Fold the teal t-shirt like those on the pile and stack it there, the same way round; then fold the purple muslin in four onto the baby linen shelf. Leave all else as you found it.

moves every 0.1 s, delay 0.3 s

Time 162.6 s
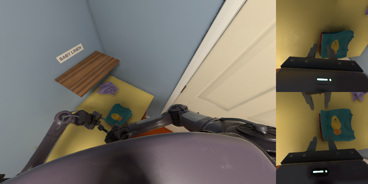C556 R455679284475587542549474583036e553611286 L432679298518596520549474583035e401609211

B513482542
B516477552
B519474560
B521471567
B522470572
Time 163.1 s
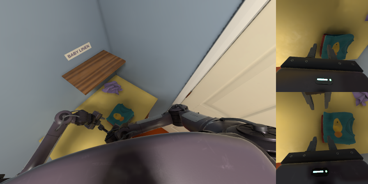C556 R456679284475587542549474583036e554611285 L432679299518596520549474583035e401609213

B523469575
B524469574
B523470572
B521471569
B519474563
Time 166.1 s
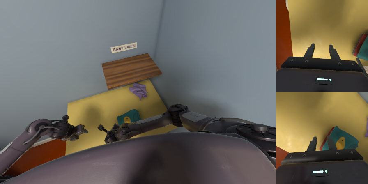C556 R456679284475587542549474583036e553611287 L405673274497600508591499542049e382583201

hold
R500498499
R497496501499501501500
R493493503498501502500
R490490506498502503500
R488486510497503504500e500506490
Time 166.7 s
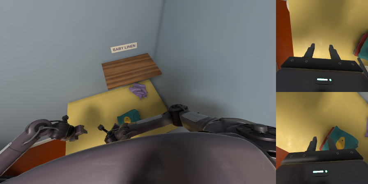C556 R455679284475587542550475583036e553611286 L405673274496600508591500542049e382583201

R487483514497504505500e501508487
R488482518496505506500e501508486
R489481523496505506500e500508485
R493482529496506506500e500508483
R499484534496508506500e500509481
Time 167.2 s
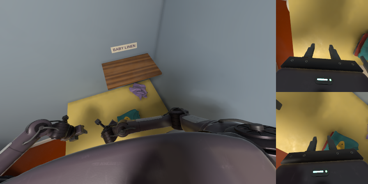C556 R449673289472588539555482582036e553614282 L405673274496600508591500542049e382583201

R506487539496509506500e501509480
R515490542496509505500e501508480
R524495544496510504500e502507479
R532501545496511503500e502507478
R541506543497512502500e502506478
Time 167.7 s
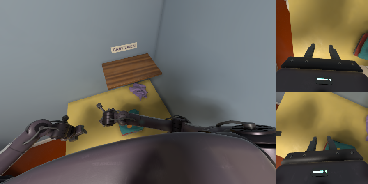C556 R447664309467588535568497573036e555620269 L405673274496600508591500542049e382583201

R549511540497512501500e504505478
R556516535497511500500e504504479
R561520529497511499500e504504479
R563522522498511498500e504503480
R562522516498510497500e504502482
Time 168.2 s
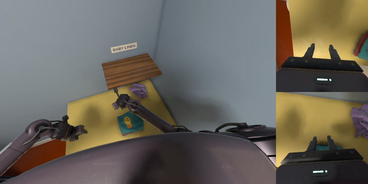C556 R469667333470589535582505557036e556623256 L405673274496600508591500542049e382583201

R560521510497509496500e504501485
R556520505497508496500e504500487
R550518502498507496500e504500488
R541514499498505497500e503500491
R532510498499504497500e502500493
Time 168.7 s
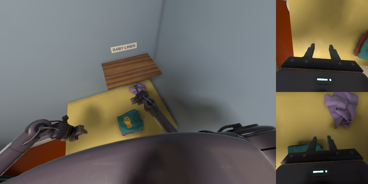C556 R502680343481592534591503541036e558624245 L404673274496600508591500542049e382583201

R521506498499503498500e502500496
R510503499e501500500
R504500499
hold
hold
